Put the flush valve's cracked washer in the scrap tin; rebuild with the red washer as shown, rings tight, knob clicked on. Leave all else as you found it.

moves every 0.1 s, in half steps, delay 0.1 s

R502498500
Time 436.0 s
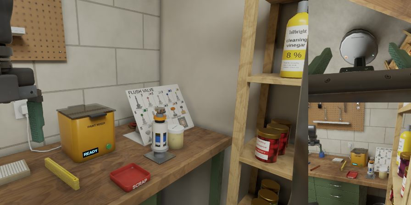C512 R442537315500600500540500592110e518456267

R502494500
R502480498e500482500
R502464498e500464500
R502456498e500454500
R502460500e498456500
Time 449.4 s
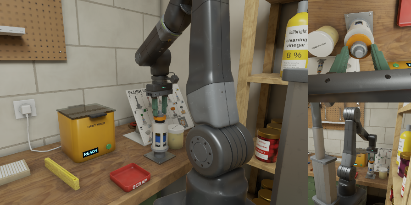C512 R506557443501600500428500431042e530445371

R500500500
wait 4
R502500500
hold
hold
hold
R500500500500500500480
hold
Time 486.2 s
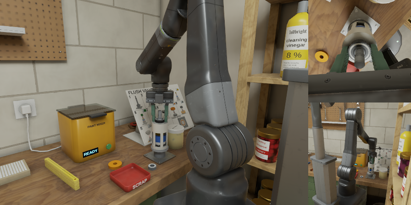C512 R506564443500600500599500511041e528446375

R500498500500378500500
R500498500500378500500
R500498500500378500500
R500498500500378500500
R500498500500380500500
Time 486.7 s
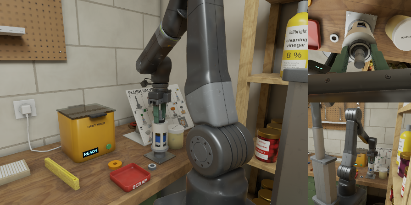C512 R506564443500600500544500590041e527446376

R500500500500380500500
R500500500500378500500
R500500500500378500500
R500500500500378500500
R500500500500378500500
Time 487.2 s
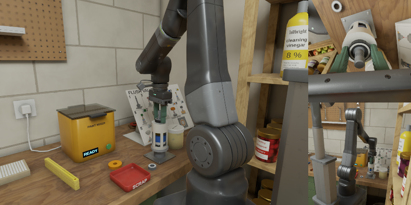C512 R506564443500600500438500579041e527446376

R500500500500378500500
R500500500500378500500
R500500500500386500500
R500500500500428502500
hold
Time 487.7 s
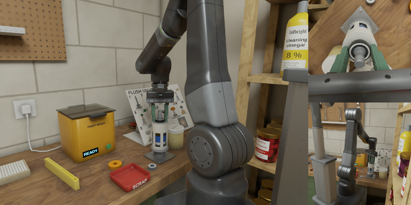C512 R506564443500600500402500480041e527446376

R500500500500496500500
hold
hold
R500500500500502500510
hold
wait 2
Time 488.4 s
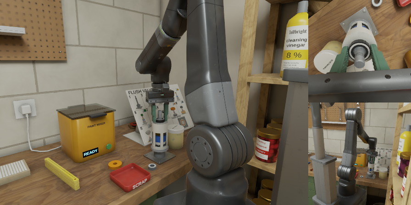C512 R506564443500600500405500469041e527446376

hold
hold
R502500498500508500500
R502498498500550500500
R500498498500594500500
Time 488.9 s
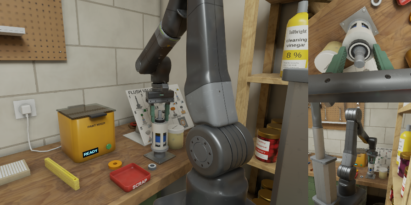C512 R506564443500600500401500484051e527446376

R500498498500616500500
R500500498500620500500
R502500500500622500500
R502500500500622500500
R500500498500622500500
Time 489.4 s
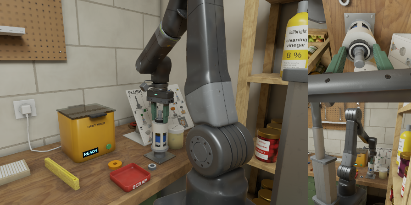C512 R506564443500600500441500581051e527446376

R500500498500622500500
R500498498500620500500
R500498500500620500500
R500500500500622500500
R502500500500622500500
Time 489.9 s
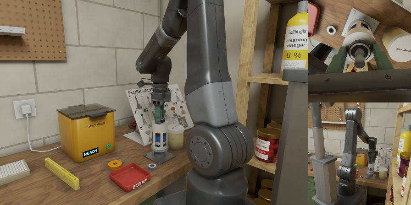C512 R506564443500600500547500588051e528446375

R502500498500620500500
R500498498500620500500
R500498498500622500500
R500500500500622500500
R500500500500622500500
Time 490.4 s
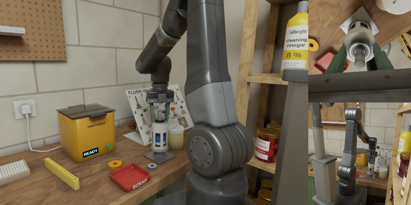C512 R506564443500600500600500507051e528446375

R500500500500622500500
R502498498500620500500
R502498498500620500500
R500500498500622502500
R500500500500622502500
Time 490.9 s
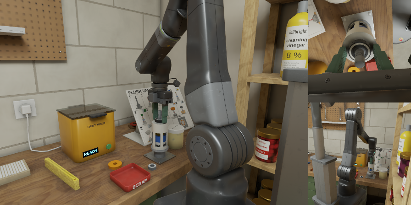C512 R506564443500600500540500408051e528446375

R502500500500620500500
R502498498500620500500
R500500498500622500500
R500500498500614500500
R500500500500572500500
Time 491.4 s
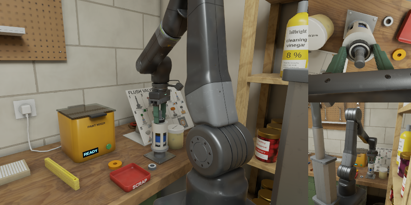C512 R506564443500600500444500417051e528446375

hold
R500498500500504500500
hold
hold
R502500498500500500481
hold
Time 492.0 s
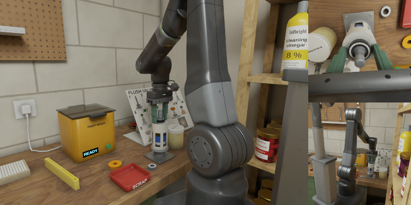C512 R506564443500600500428500431051e528446376

hold
hold
hold
hold
R500498500500490500500
R500498500500450500500
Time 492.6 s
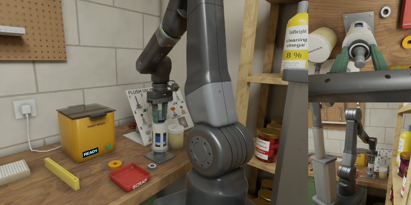C512 R506564443500600500428500430041e528446376

R500498500502406500500
R500498500502384500500
R500498500500378500500
R500498500500378500500
R500498500500378500500
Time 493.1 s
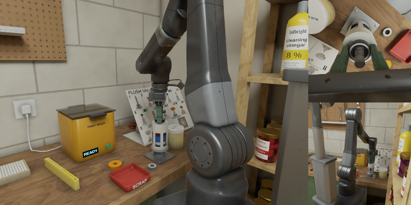C512 R506564443500600500500500400041e527446376

R500498500500378500500
R500498500500378502500
R500498500500380502500
R500498500500380500500
R500498500500378500500
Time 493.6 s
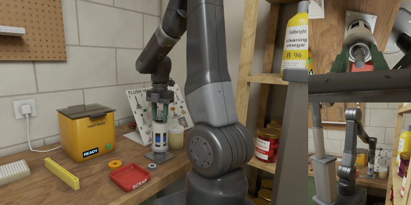C512 R506564443500600500594500466041e527446376

R500498500500378502500
R500498500500378502500
R500498500500378502500
R500500500500380502500
R500500500500380500500
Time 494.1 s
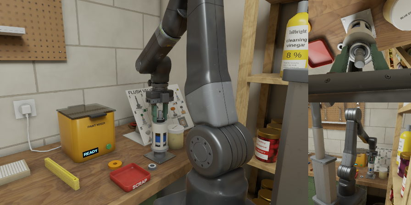C512 R506564443500600500571500570041e528446375

R500500500500378500500
R500500500500378500500
R500500500500378500500
R500500500500378500500
R500500500500378500500
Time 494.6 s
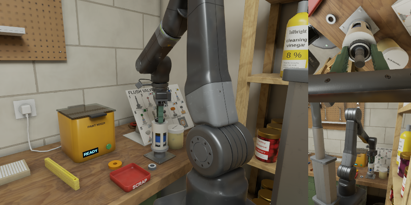C512 R506564443500600500478500598041e528446375

R500500500500380500500
R500500500500380500500
R500500500500378500500
R500500500500378500500
R500500500500386500500
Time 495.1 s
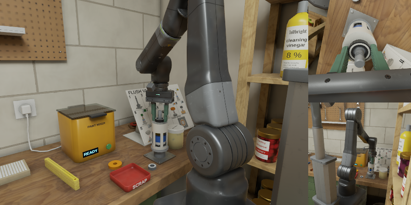C512 R506564443500600500403500523041e528446375

R500500500500428500500
R500500500500474500500
hold
hold
R500500500500500500510
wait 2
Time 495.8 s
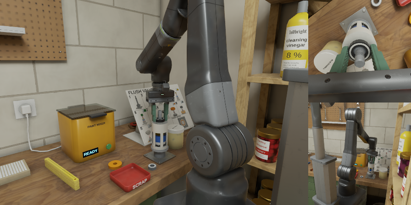C512 R506564443500600500405500469041e528446375

hold
hold
hold
R502498498500526500500
R502498498500574500500
